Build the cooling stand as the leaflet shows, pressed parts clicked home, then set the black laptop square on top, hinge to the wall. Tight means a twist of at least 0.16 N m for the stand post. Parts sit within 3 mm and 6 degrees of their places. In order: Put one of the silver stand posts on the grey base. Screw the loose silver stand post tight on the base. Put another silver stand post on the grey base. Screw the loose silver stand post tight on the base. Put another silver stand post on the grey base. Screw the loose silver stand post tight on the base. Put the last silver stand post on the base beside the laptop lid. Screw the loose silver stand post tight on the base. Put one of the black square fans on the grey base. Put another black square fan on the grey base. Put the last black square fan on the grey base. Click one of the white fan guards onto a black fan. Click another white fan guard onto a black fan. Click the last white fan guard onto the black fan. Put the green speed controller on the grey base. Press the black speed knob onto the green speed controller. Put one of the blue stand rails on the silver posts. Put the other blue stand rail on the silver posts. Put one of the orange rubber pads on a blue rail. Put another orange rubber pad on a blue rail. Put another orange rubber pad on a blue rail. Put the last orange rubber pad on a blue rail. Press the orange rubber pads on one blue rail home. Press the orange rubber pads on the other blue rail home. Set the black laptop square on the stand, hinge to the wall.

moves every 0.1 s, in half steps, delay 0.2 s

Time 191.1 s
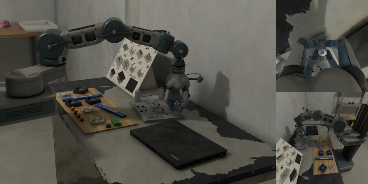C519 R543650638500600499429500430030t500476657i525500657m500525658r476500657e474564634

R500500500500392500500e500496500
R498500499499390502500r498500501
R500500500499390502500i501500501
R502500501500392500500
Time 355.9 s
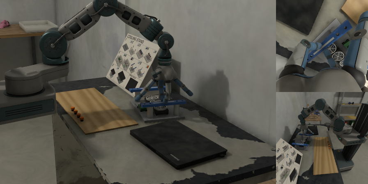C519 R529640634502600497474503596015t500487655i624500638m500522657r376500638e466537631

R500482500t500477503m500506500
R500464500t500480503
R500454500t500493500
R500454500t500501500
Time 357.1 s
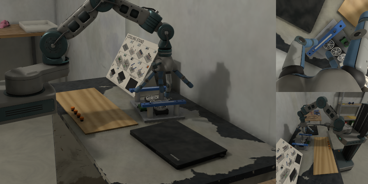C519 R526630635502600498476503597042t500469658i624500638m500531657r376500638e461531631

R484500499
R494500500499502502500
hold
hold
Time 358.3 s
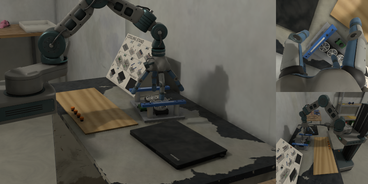C519 R521630634501600497480503598142t500419661i600500654m500581661r400500654e458529632

hold
Rt500499500
R489500501501502498500t500512500i487500500m500488500r513500500
R468502500501508498500
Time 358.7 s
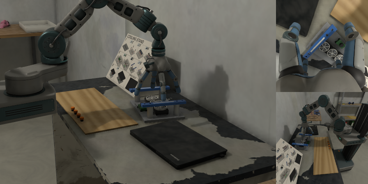C519 R521630634501600497480503598160t500406657i594500657m500593657r406500657e458529632

R437502499500514500500t500511500i489500500m500489500r512500500
R408502500502522501500t500511500i489500500m500490500r511500500
R385502499502526501500t500511500i489500500m500489500r512500500
R377502498502528501500t500511500i489500500m500489500r512500500
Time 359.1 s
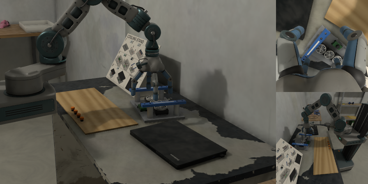C519 R509631634502600498489502599139t500421658i580500658m500580658r421500657e449524632

R376502500501528503500t500511500i489500500m500490500r512500500
R376504500501528503500t500511500i489500500m500489500r512500500
R377504498501528503500t500511500i489500500m500489500r512500500
R379502499501528504500t500511500i489500500m500489500r512500500
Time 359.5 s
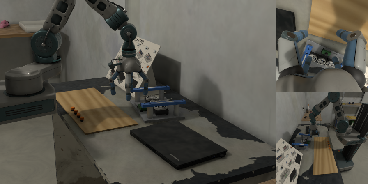C519 R484631634502600499510500600112t500436658i567500658m500567658r435500658e431516633

R393502499501524504500t500512500i489500500m500489500r512500500
R410502498499520502500t500512500i489500500m500489500r512500500e429492506
R433502499499516502500t500512500i488500500m500488500r512500500e443500507
R456502500499510502500t500513500i488500500m500488500r512500500e458502505
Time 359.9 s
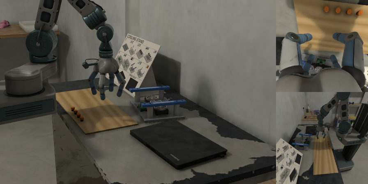C519 R461632634501600500527500596084t500450658i554500658m500554658r449500658e413512634

R479502500t500513500i487500500m500487500r512500500e483500501
R492500498499502502500t500513500i487500500m500487500r513500500
Rt500512500i487500500m500487500r513500500
R500500500t500506500i487500500m500486500r511500500
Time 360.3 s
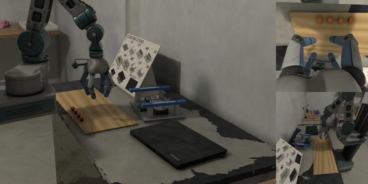C519 R455632634500600500532500595054t500466658i539500658m500539658r464500658e408512635

Rt500504499i493500499m500493499r506500499
Ri494500499m500494499r504500499
Rt500506498i493500497m500493497r507500497 B499500500
Rt500503499i495500498m500495498r504500498 B490500500
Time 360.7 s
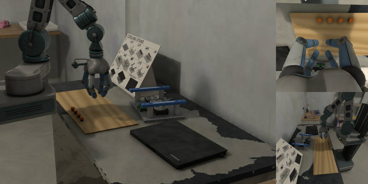C519 R455632634500600500532500595035t500474657i528500657m500528658r474500657e408512635

Rt500508497i488500495m500487495r512500495 B475500501
Rt500497501i501500502m500502502r497500502 B463500505
Rm500504502 B459499509
Rt500495502i506500503 B464499508
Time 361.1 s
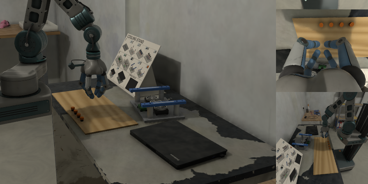C519 R447632628500600500533500594020t500480655i519500654m500519655r482500654e401512629

B477499506
hold
hold
hold
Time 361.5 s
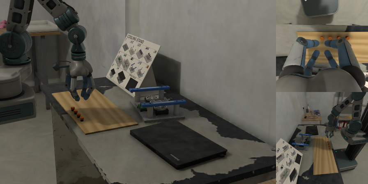C519 R437632624500600500532500595031t500475657i525500657m500525657r475500657e391512624

hold
hold
hold
hold
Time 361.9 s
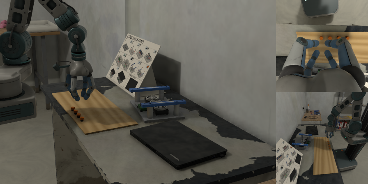C519 R438632624500600500532500595032t500475657i525500657m500525657r475500657e391512624

hold
hold
R501506498 B500500500
R501512498
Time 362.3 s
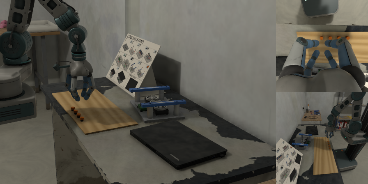C519 R438632624500600500532500595032t500475657i525500657m500525657r475500657e391512624

R501516498
R501512498
R499506497
R501502498
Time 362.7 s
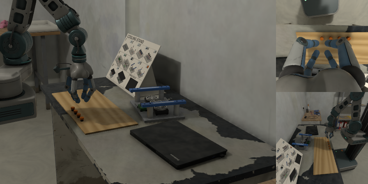C519 R438635623499600500532500595032t500475657i525500657m500525657r475500657e394513624

hold
hold
hold
R500514500
R500530500501500498500
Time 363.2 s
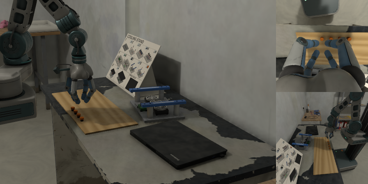C519 R438635623500600500532500595032t500475657i525500657m500525657r475500658e394513624

R501552498
R501568498
R503572499
R502562501
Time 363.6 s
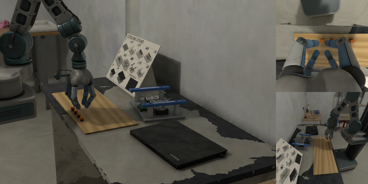C519 R438645623500600500532500595032t500475657i525500657m500525657r475500658e404517623

R500542500
R498526499
R500512500
hold
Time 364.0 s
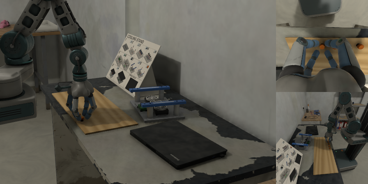C519 R438655623500600500532500595032t500475657i525500657m500525657r475500658e414522623

hold
hold
Rt500511500i488500500m500489500r512500500
hold
Rt500504500i497500499m500497500r503500499
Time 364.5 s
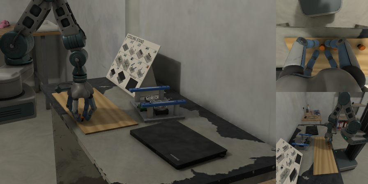C519 R438656623500600500532500595028t500477657i524500658m500524657r476500658e414522623

Rt500504498i493500497m500494497r507500497
Rt500507496i488500494m500489494r512500494
Rt500510495i484500492m500484492r516500492
Rm500486493
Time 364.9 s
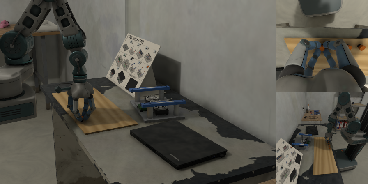C519 R438656623500600500532500595014t500484657i516500657m500517656r484500657e414522623

Rt500508496
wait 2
R500478500
R502452501e442476504
R515420501e415468502
R535404503500502500500e423472502
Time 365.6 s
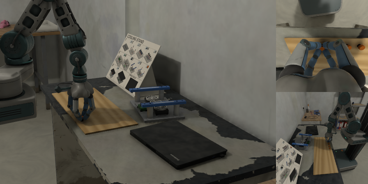C519 R439653623500600500532500595013t500484656i516500657m500516656r484500657e409520623

R573422507500506500500e482484503
R608454510499510502500
R629480510499512502500
R633492512500512500500
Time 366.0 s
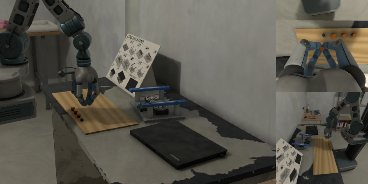C519 R449636624501600500535499594013t500484656i516500657m500516656r484500657e404517624

R633494512501510498500
R630496513501510498500
R628496512503512499500
R623496510503510499500
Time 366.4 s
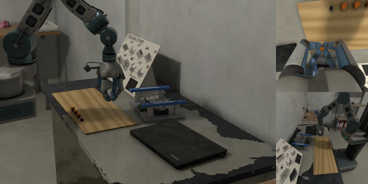C519 R476634626500600499542500591013t500484656i516500657m500516656r484500657e423524625

R606496509501508498500
R586496507501508498500
R557498506
R533498502501502498500
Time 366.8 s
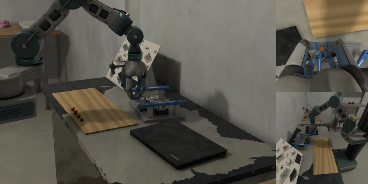C519 R500633629500600500549500587013t500484656i516500657m500516656r484500657e440532624

R515500501
hold
R500500500
hold
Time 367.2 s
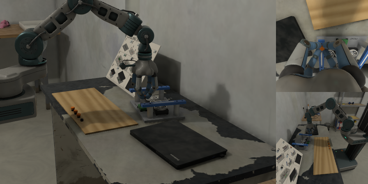C519 R506633629500600500550500587013t500484656i516500657m500516656r484500657e443534624

hold
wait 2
R500502500
R503506499
R503510499
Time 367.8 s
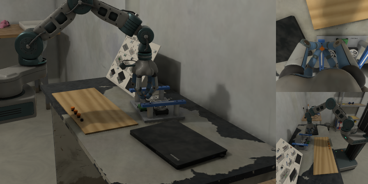C519 R506633629501600500550500587013t500484656i516500657m500516656r484500657e443534624

R503512497
R501512498
R500512500
R500512500
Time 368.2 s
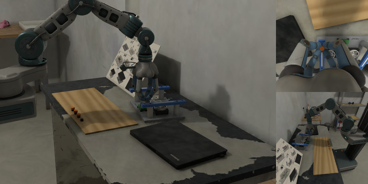C519 R507635629501600500550500587013t500484656i516500657m500516656r484500657e444535623

R500512500
R500512500
R500512500
R500512500
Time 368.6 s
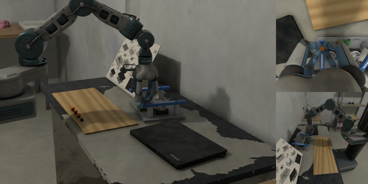C519 R507638629501600500550500587013t500484656i516500657m500516656r484500657e445536623

R500500500
hold
hold
hold
